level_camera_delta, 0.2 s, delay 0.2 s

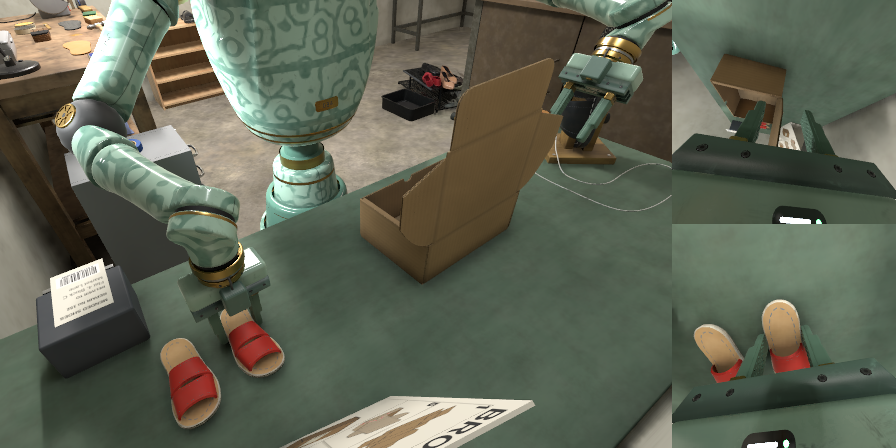R -172 490 368, 0 100 0, 82 0 57, 47. L 399 323 649, -50 79 -36, 60 1 -80, 51. Base. Camera 502, -3 63 78, 100 5 0

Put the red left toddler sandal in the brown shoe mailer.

R500489500500500500486 L500500500 B500500500
